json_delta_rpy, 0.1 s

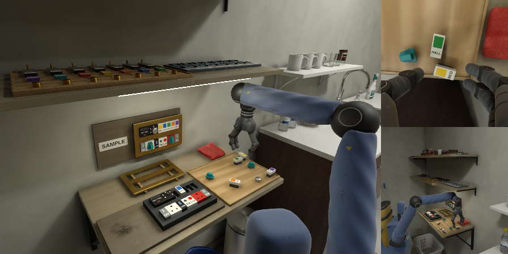R 758 -217 70, 0 0 -100, 88 47 0, 72, tips 0 -48 177, 15 46 178, -15 47 178. Base. Camera -209 233 602, 91 -17 -38, -17 -98 2

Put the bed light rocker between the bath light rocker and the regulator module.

{"arm": {"position": {"x": 0.4, "y": -0.1, "z": -6.3}, "grip": 0.44, "thumb": {"thumb_x": 0.0, "thumb_y": -3.2, "thumb_z": 0.0}, "index": {"index_x": 0.0, "index_y": 3.4, "index_z": 0.0}, "middle": {"middle_x": 0.0, "middle_y": 3.4, "middle_z": 0.0}}}
